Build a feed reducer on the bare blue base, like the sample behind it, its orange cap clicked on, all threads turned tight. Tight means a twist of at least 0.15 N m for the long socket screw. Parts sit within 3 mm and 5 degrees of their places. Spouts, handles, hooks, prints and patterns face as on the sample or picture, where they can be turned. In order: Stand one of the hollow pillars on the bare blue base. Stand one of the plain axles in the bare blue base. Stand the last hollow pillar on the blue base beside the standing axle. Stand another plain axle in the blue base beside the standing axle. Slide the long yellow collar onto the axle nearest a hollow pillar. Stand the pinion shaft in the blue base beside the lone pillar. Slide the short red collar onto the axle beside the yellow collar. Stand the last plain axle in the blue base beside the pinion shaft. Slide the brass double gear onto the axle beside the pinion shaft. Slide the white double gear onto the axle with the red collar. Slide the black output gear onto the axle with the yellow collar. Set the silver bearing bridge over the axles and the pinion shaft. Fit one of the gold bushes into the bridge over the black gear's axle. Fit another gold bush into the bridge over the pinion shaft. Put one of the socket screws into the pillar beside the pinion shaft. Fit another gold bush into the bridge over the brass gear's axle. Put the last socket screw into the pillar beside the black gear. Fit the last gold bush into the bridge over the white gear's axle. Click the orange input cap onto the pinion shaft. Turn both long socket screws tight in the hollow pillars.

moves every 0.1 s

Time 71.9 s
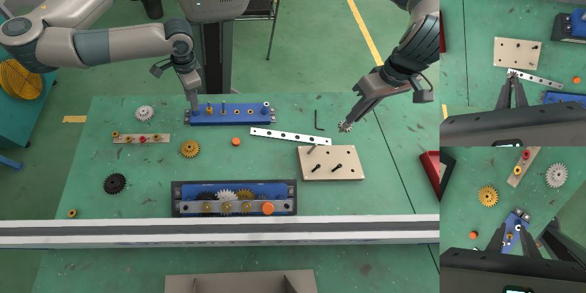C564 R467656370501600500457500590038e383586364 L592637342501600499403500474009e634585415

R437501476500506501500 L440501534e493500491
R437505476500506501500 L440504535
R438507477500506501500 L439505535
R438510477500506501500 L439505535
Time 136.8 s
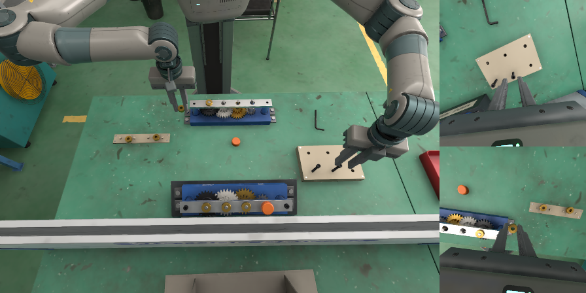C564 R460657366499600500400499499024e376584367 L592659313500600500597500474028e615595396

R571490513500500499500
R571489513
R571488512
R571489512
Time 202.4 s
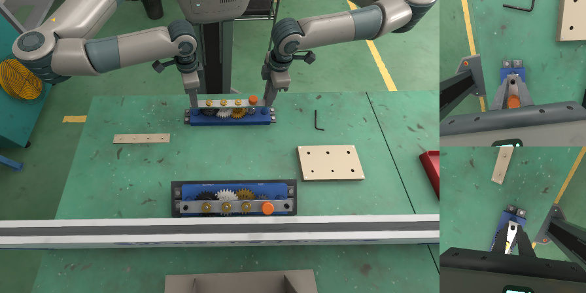C564 R470662377500600500467500594023e388593362 L539662378500600500521500402023e621590400

R500499501500429500500 L499499501499429500500
R499499501500429500500 L499499502500429500500e500504500
R500499501500429500500 L500500502500429500500
R500499501501428500500e499495500 L500500501500428500500
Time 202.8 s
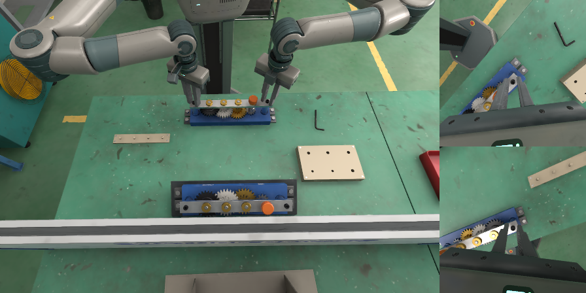C564 R470662377500600500409500541023e387592362 L539662378500600500585500448023e620591400

R500499501501428500500 L500499501500428500500
R500499501500428500500 L500499501500428500500
R500500501500429500500e501494499 L500499501500428500500
R500500501500429500500 L500499501499429500500e499506500
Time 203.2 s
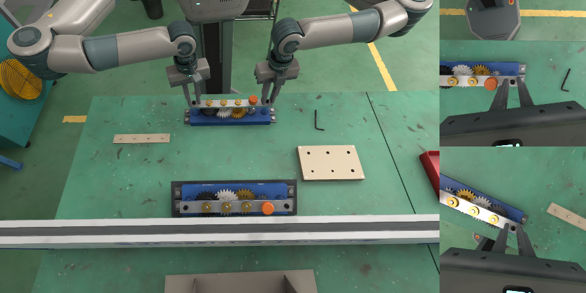C564 R470662377500600500408500462023e387590362 L539662378500600501596500527023e621593401

R500499501500429500500 L500499501499429499500
R500499501500428500500 L500499501500429499500
R500499501500428500500 L499499501500428500500e498504499
R499499501500440500500 L499499501500440500500
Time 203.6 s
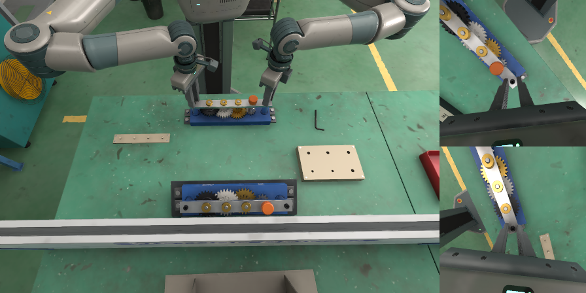C564 R470662377500600500464500407023e388588361 L539662378500600500547500588023e620595401

R500499501500462500500 L500499501500462500500
hold
hold
R500499501499499500477 L500500501500499500477
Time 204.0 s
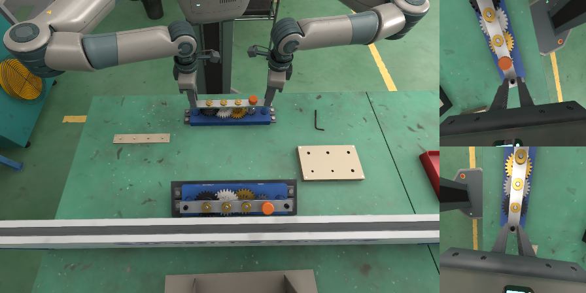C564 R470662377500600500496500400023e388588361 L539662378500600500516500599023e620595401

hold
hold
hold
R499499501500512500500e500497500 L500500501500512500500
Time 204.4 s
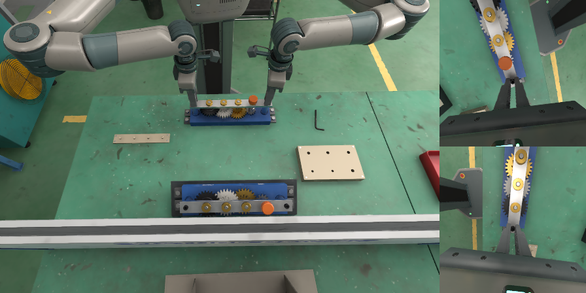C564 R470662377500600500497500400012e388588361 L539662378500600500515500599012e620595401

R499499501500534500500 L500500501500534500500e501498500
R499499501500554500500 L500500501500554500500
R499499501500566500500 L500500502500566500500
R499499502500571500500 L500500502500571500500
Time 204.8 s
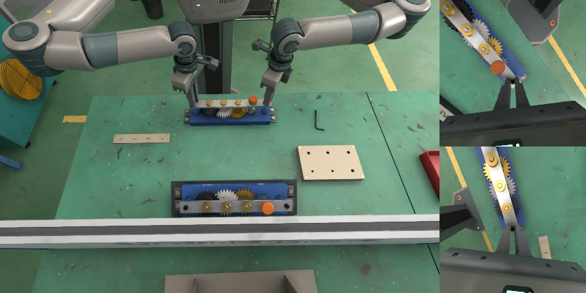C564 R470662377500600500451500413012e388588361 L539662377500600500559500581012e620594401

R500499502500572500500 L500500502500572500500e499494499
R500499502500572500500 L500500502500572500500
R500499502500572500500 L500500502500572500500
R500499502500572500500e500505500 L500500502500572500500
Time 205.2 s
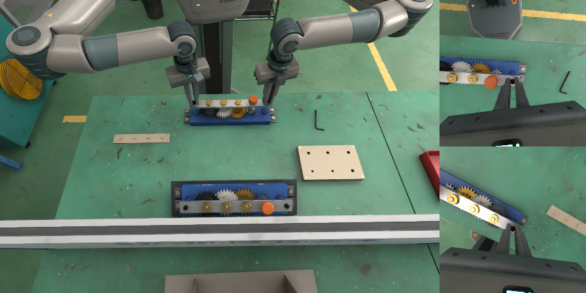C564 R470662377500600500403500476012e387590362 L539662377500600500599500512012e620592400

R500499502500572500500 L500500502500572500500e499495499
R501499502500571500500 L500500502500571500500
R501499502500571500500 L500500502500571500500
R501499502500571500500 L500500502500571500500
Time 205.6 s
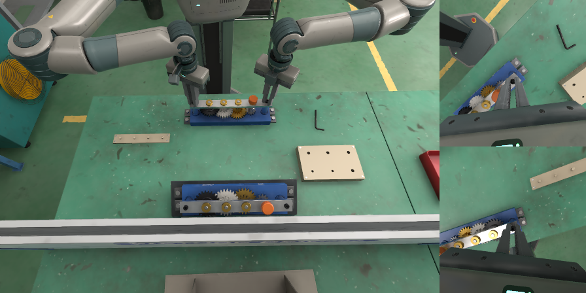C564 R470662377500600500416500554012e387591362 L539662377500600500577500436012e620591400

R501499502500572500500 L500500502501572500500
R502499502500572499500e500507501 L500500502501572500500e499495499
R502499502500572499500 L500500502501572500500
R502499502500572499500 L501500502500572500500
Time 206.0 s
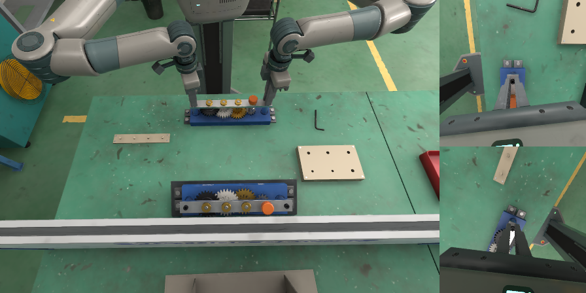C564 R470662377499600500481500598012e387594362 L539662378500600500507500400012e620589400

R502499501499572499500e499507501 L501500501500572500500
R502499501499571500500 L501500501501571500500
R502499501499571500500 L501500501501571500500e499496499
R502499501499571500500 L500500501500571500500
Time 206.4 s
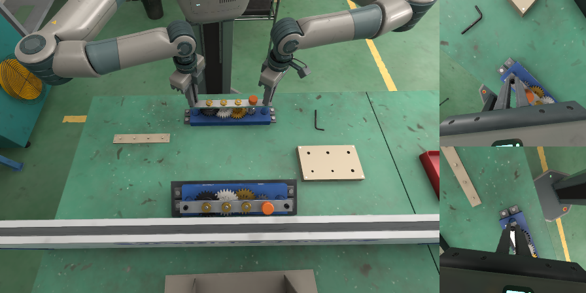C564 R470662377499600500558500581012e387596362 L539662378500600500432500426012e621588400

R502499500499572500500e500506500 L500500501500572500500
R502499500499572500500 L500500501500572500500
R501499500499572500500 L500500501500572500500e500494499
R501499500499572500500 L500500501500572500500
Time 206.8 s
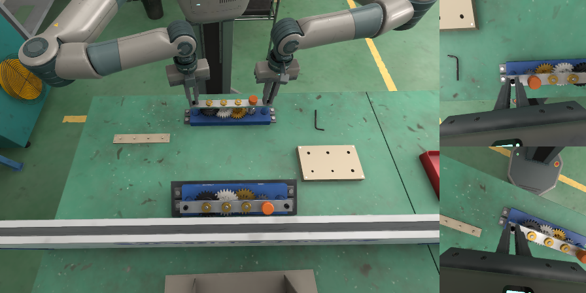C564 R470662377500600500599500513012e387598362 L539662378500600500400500499012e620587400

R501499500499572500500e500504500 L500500501500572500500
R501499500499572500500 L500500501500571500500
R501499500499571500500 L500500501500571500500
R500499500500559500500 L500500501500559500500
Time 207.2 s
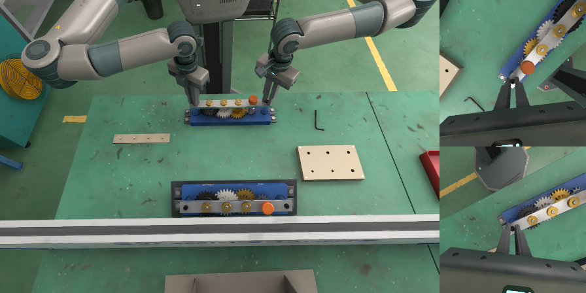C564 R470662377500600500578500437012e387600363 L539662378500600500430500572012e620586400

R500499500500538500500 L500500501500538500500
hold
hold
hold
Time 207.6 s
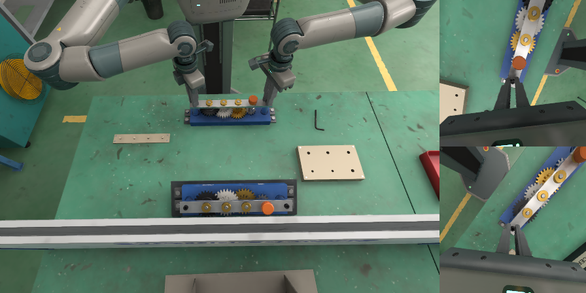C564 R470662377500600500553500415012e387601363 L539662378500600500457500590012e620586400

hold
R500499500500500500511 L500499501500500500511
hold
hold
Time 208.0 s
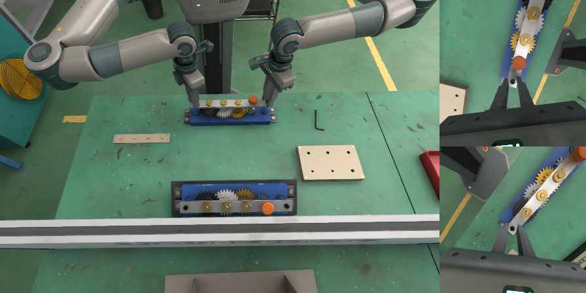C564 R470662377500600500552500415023e387601363 L539662378500600500458500591023e620586400

hold
R499499502499496500500 L500499501500497500500
R499499502499477500500 L500499501500479500500e499498499
R500499502500456500500 L500499501500459500500
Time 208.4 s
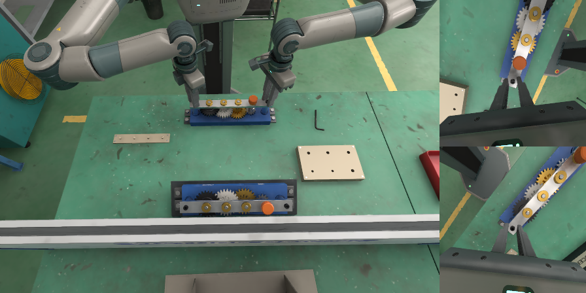C564 R470662377500600500554500416023e387601363 L539662378500600500456500590023e620586400

R500499501500440500500e500492499 L499499501500443500500
R500500501500433500500 L499499501499436500500
R500499501500431500500 L500499501500434500500
R500499501500430500500 L500499501500434500500e499504500
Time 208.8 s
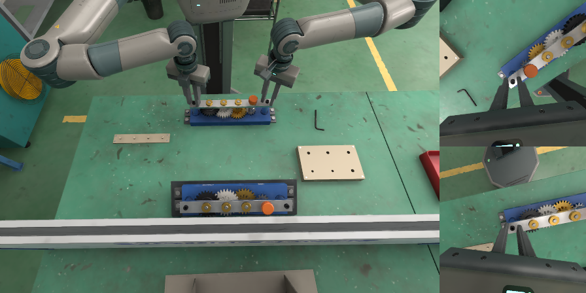C564 R470662377500600500597500476023e387599362 L539662378500600500408500539023e620586400

R500499501500430500500 L500499501500434500500
R500499501500430500500 L500499501500434500500
R500499501500430500500e499494499 L499499501499434500500e500503500
R500499501500430500500 L500499501500434500500
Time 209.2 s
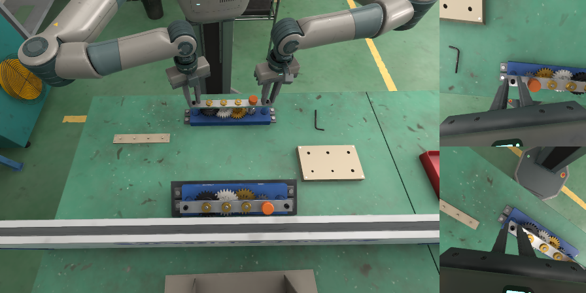C564 R470662377500600500585500552023e387597362 L539662378500600500406500466023e620587400

R500499501500430500500 L500499501500434500500
R500499501500430500500e499492499 L500499501500433500500
R500499501500430500500 L500499501500433500500e499504500
R500499501500429500500 L500499501500434500500
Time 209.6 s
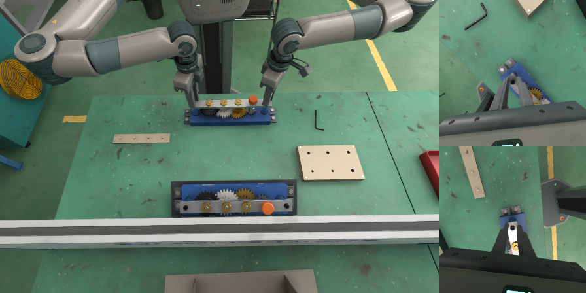C564 R470662377500600500523500597023e387594362 L539662378500600500455500411023e620589400

R500498501501429500500 L500499501500434500500
R500499501501430500500 L500500502500434500500e499504500
R500499501500430500500 L500499501499433500500
R500499501500430500500 L499499501499434500500
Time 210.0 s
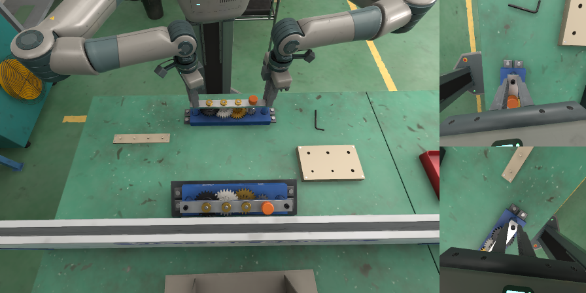C564 R470662377500600500446500584023e387592362 L539662378500600500528500404023e621590400

R500499501500430500500 L499498501500434500500
R500499501500430500500e500494500 L500499501500434500500e499503499
R500499501500430500500 L500499501500433500500
R500499501500430500500 L500499501500433499500
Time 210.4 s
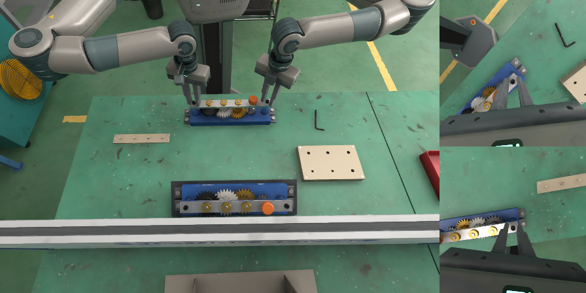C564 R470662377500600500402500520023e387591362 L539662378500600500586500449023e621591401

R499499502500430500500 L500499501500434500500
R499499501500430500500e500494500 L500499501500434500500e499504500
R499499501500430500500 L500499501500434500500
R500498501500430500500 L500499501500434500500
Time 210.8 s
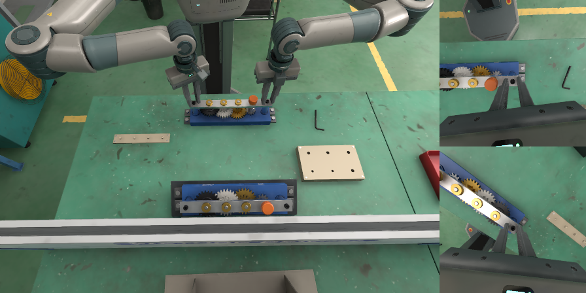C564 R470662377500600500417500444023e387589362 L539662378500600500598500522023e621592401

R500499501500430500500 L500499501500434500500
R500499501500433500500 L500499501500437499500e499503499
R500499501500452500500 L500499501500454499500
R500499501500473500500
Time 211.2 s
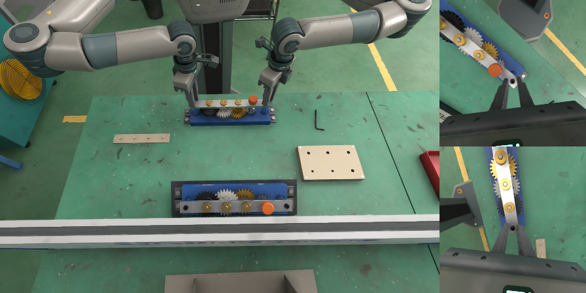C564 R470662377500600500476500403023e387588362 L539662377500600500561500579023e620594401

hold
R500499501500498500477 L500499502500498500477
hold
hold
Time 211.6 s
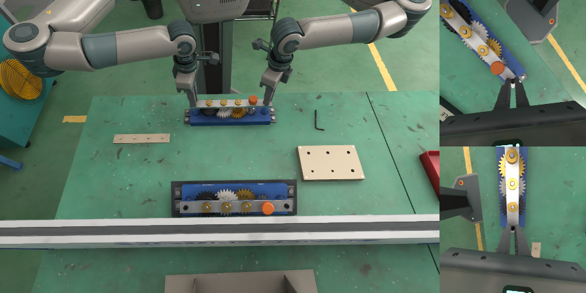C564 R470662377500600500485500401010e387588362 L539662377500600500554499584012e620593401

hold
R500499501499503500500 L500499502500503500500
R500499501499521500500e500500500 L500499502500520500500
R500500501500542500500 L500499502500540500500
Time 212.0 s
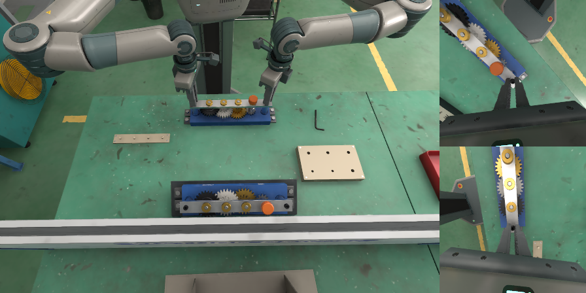C564 R470662377500600500474500404010e387588362 L539662377500600500563500578012e620593401

R500500501500559500500e502501500 L500499502500556500500
R500500501500566500500 L500499502500563500500
R500500501500568500500 L500499502500565500500
R500500502500569500500 L500499502500565500500e501496500
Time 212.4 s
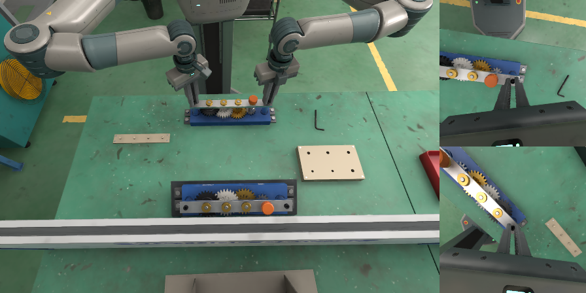C564 R470662377500600500416500446010e387589362 L539662377500600500598500520012e620593401

R500500502500569500500 L500499502500565500500
R500500502500569500500 L500499502500565500500
R501500502500568500500e501505500 L500499502501565500500
R501500502500568500500 L500499502501565500500
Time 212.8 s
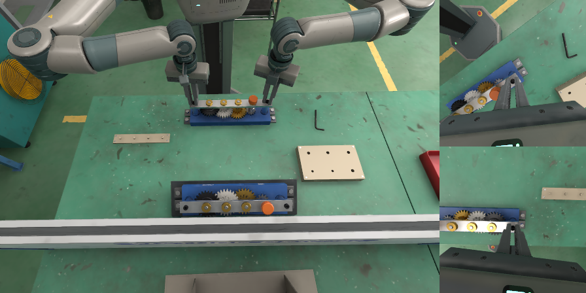C564 R470662377500600500402500521010e387591362 L539662377500600500587500450012e621591401

R501500502500569500500 L500499502501565500500e500493499
R501500502500569500500 L500499502500565500500
R501500502500569500500 L500499502500565500500
R501500502500568500500e501504500 L500499502500565500500
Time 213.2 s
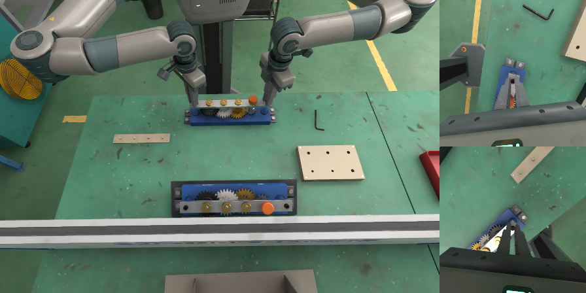C564 R470662377500600500445500584010e387593362 L539662377500600500530500405012e620590400

R501499502500568500500 L501499502500565500500
R501499501500569500500 L501499501500564500500
R501499501500569500500 L501499501500564500500e500496500
R501499501500569500500 L501499501500564500500
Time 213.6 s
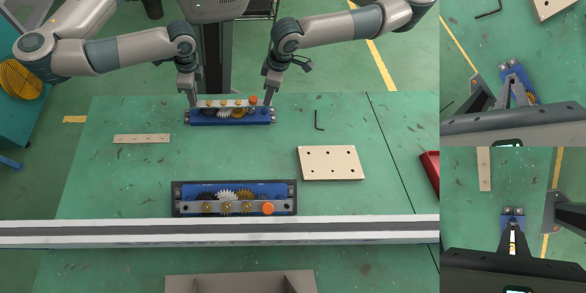C564 R470662377500600500520500598010e387594362 L539662378500600500459500409012e621589400

R501499501500569500500 L501499501500565500500
R501499501500567500500 L501499501500563500500
R501499501499558500500e500504500 L500499501500555500500
R501499501499548500500 L500499501500545499500
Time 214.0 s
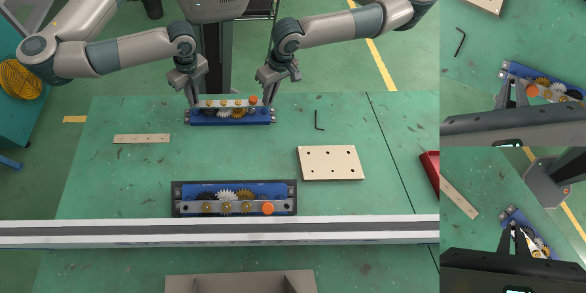C564 R470662377500600500575500566011e387596362 L539662378500600500414500449012e621588401

R501499501499540500500 L500499502500537499500e499495498
R501499502500537500500 L500499502500534499500
R500499502500535500500 L500499501500533500500
R501499502500535500500 L500499501500532500500
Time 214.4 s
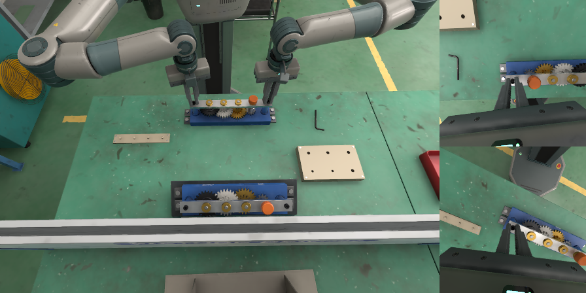C564 R470662377500600500597500524012e387597362 L539662378500600500400500492011e620587400

R501499502500535500500e499501500 L500499501500532500500
R501499501500535500500 L500499501500532500500
R501499501500534499500 L500499501500533500500
R501499501500532499500 L500499501500532500500
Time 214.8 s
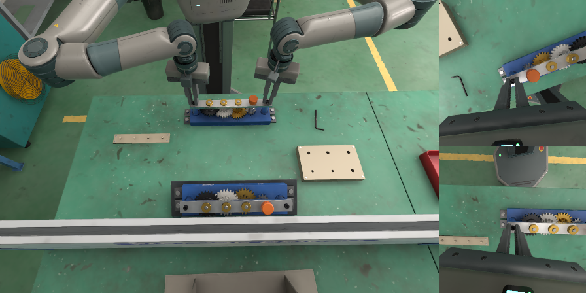C564 R470662377499600500599501489011e387598362 L539662378500600500403500523011e620586400

R501499501500523499500 L500499501500523500500
R501499501500513500500 L500499501500513500500
hold
hold
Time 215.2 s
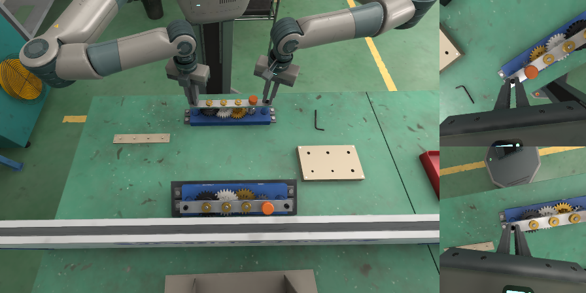C564 R470662377500600500595500470010e387598362 L539662378500600500409500541012e620586400

hold
L500499501500510500500
L500499501500519500500
L500499501500526500500e501497500
